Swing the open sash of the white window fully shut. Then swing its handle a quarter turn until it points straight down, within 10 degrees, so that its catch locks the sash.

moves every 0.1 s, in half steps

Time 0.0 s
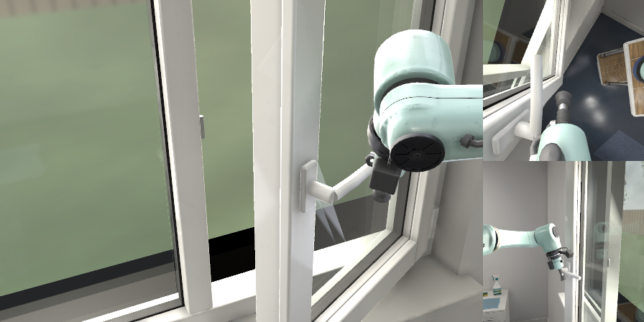C528 R544597402500594534592514462040e631554347

R502498498
R503496496502498500500
R501494496504496501500
R501490494508492501500
R501488492512486500500
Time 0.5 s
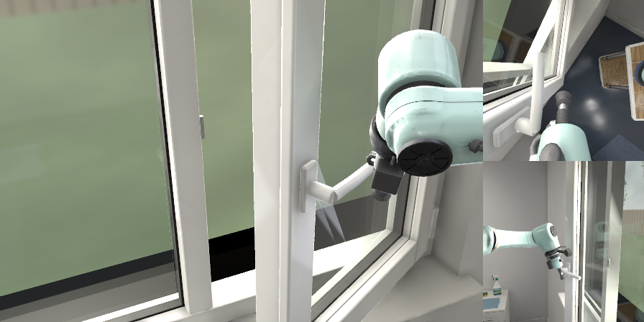C528 R544595401498592538593516467040e632554347

R502482490516482501500
R500478488522478502500
R499476486524476502500
R499476484524474502500
R499476486524474502500
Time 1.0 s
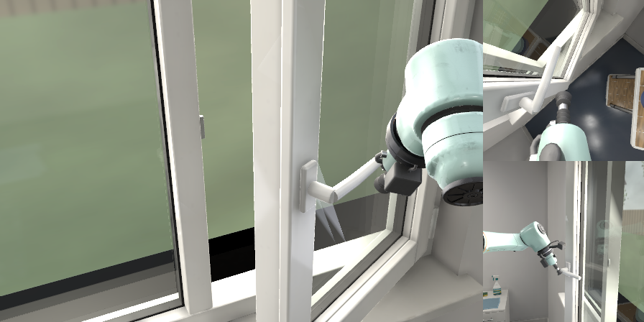C528 R543590398486583555597521492040e640554345

R499476486524474502500
R498476487524474502500
R498476487524474502500
R494476487524474502500
R492476486526474503500
